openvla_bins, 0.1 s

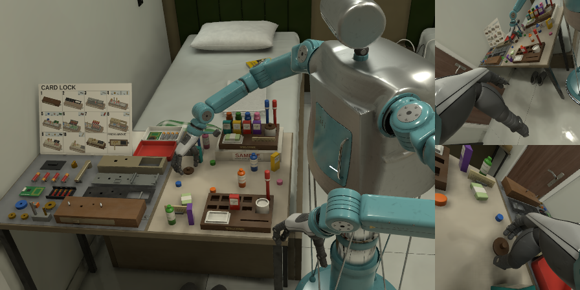R -114 87 1745, 9 83 55, -82 38 -42, 53, tips 15 13 124, 24 80 126, 7 80 126. L 198 247 1060, 9 83 56, 72 33 -61, 96, tips 15 12 123, 21 -106 124, 4 -106 125. Base. Camera 1854, -9 -83 -55

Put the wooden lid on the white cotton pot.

128 129 129 128 128 128 115 128 129 128 128 127 128 128 127 128 128 128 128 128 128 128 255 128 128 128 128 128 128 128 128 128 128 128 128
